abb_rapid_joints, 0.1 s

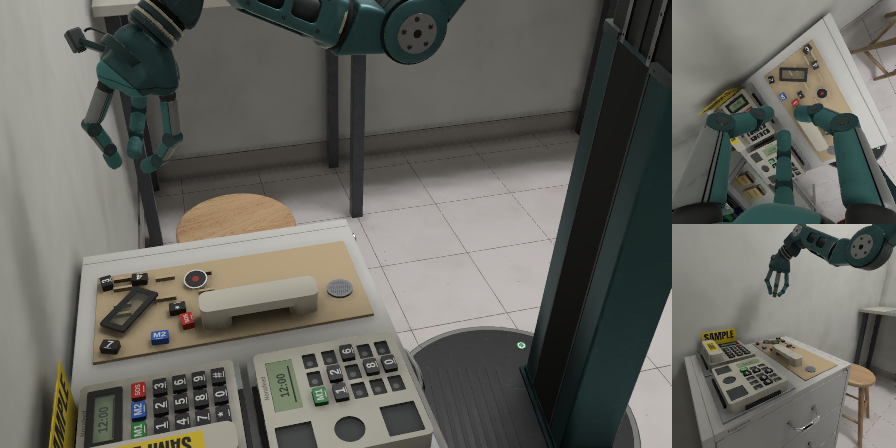R joints -13 30 87 18 -65 157, 627 163 273, 23 10 -97, -78 -57 -24, 28, tips 0 -22 153, 19 11 152, -19 11 152. Torso joints 756. Base. Camera 411 914 696, -4 -81 -58, -100 5 0
MoveAbsJ [-12.9,29.9,86.9,17.7,-65.4,156.5], vmax, fine, tool0;
g_MoveTo 27.6;
Set_thumb [0.0,-22.2,152.5];
Set_index [19.2,11.1,152.3];
Set_middle [-19.0,11.0,152.2];
Set_torso [756.0];
Set_base [0.0,0.0,0.0];

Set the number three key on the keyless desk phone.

MoveAbsJ [-8.2,34.2,77.5,19.3,-57.2,156.6], vmax, fine, tool0;
g_MoveTo 27.2;
Set_thumb [0.0,-22.3,152.5];
Set_index [19.1,11.2,152.4];
Set_middle [-19.3,10.8,152.2];
